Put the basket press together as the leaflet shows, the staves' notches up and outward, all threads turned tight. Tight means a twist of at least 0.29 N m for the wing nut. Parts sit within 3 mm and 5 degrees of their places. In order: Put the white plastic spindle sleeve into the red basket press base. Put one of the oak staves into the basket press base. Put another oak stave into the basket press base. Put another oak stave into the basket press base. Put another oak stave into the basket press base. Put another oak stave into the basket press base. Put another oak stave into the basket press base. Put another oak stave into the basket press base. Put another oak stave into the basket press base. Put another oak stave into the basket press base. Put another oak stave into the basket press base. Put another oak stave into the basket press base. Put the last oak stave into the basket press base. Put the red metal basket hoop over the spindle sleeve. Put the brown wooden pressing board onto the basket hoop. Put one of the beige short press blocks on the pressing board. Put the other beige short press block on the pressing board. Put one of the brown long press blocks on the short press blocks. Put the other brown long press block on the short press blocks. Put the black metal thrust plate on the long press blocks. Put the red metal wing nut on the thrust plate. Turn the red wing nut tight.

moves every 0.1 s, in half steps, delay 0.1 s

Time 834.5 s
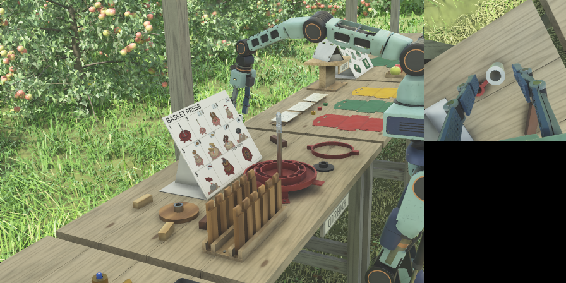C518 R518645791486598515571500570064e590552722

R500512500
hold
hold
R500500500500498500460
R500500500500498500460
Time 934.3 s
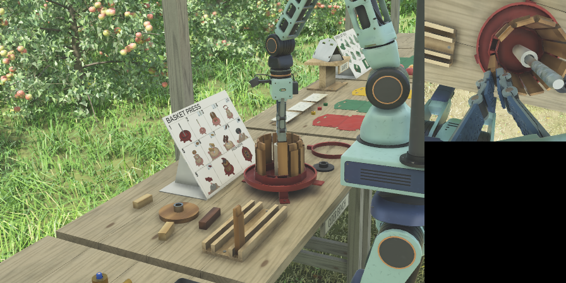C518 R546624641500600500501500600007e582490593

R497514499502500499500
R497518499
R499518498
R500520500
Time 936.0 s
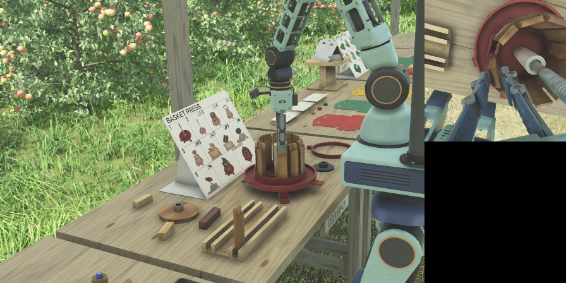C518 R546633641500600501501499600024e575493596

hold
hold
R500480500
R497462495500498500500
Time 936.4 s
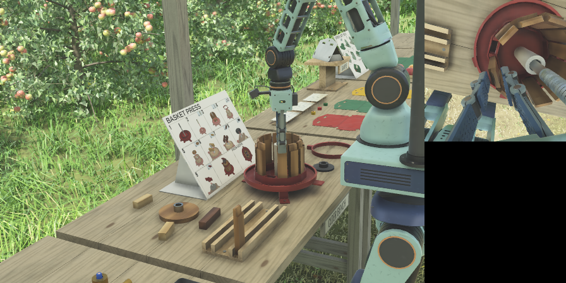C518 R546632641500600501501499600024e576493596

R488462468500490500500
R476474438500480500500
R460486406500470500500
R451496384500462500500
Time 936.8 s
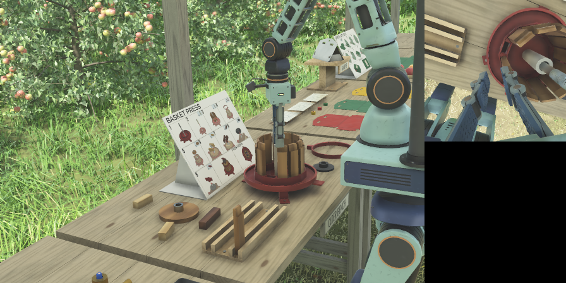C518 R542625632500600501490499599024e583489591

R448502376499460498500
R447502375497460499503
R448502374498460501500
R449502376498458501500
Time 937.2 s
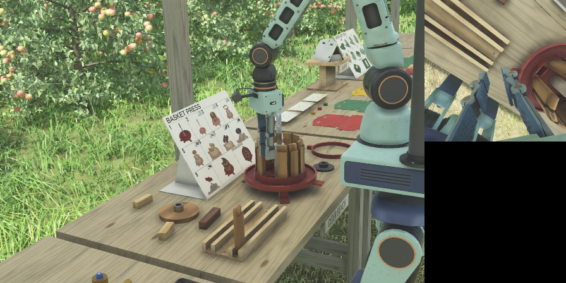C518 R530625604500600501460499592027e584488584

R448502376497458499500
R447502375497460499500e469512464
R448502372496460502500e466514459
R448502374496458502500
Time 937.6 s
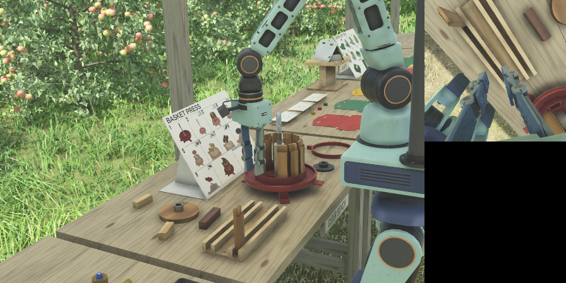C518 R519625577501600501434499575027e579490577

R449504380498460501500
R454508393498466501500
R467520425498476501500
R483528461498486501500
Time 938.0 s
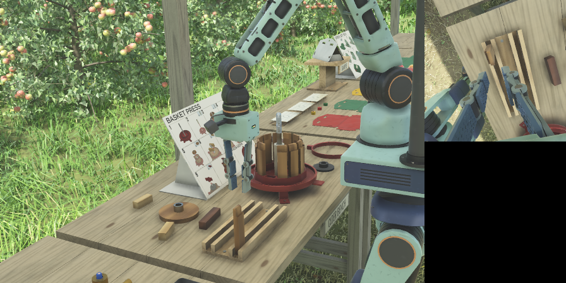C518 R508627552500600501416500554027e570494568

R494520487
hold
hold
R499500503
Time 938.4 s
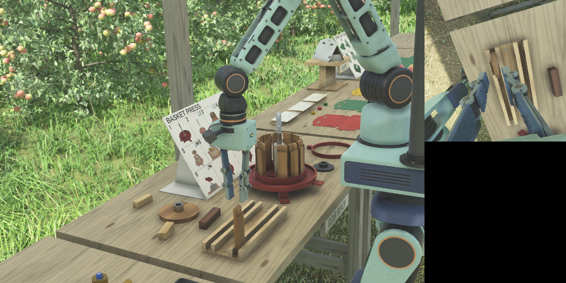C518 R507630549500600501414500550027e566497566

hold
hold
R500518500
R498536501497500499500
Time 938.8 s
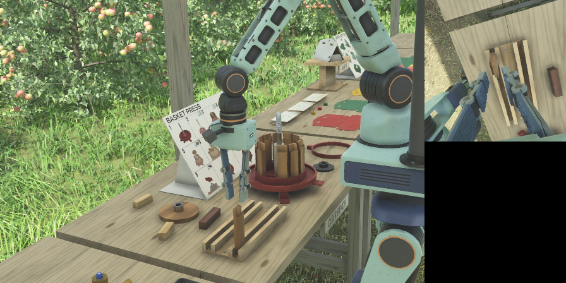C518 R507631549500600500414500550027e566497566

R498544501
R498540501
R502524499
hold
